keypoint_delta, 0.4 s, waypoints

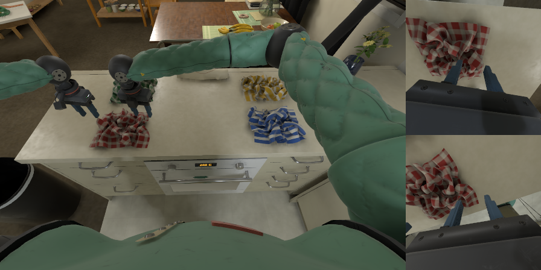R -254 527 478, 0 100 0, 99 0 -13, 50. L -481 529 476, 0 100 0, -99 0 14, 50. Base. Head 0 55. Camera 1583, 0 82 57, 100 0 0

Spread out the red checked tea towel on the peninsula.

R464501461500501491502500510 L473501462499499489501499509 B500500499
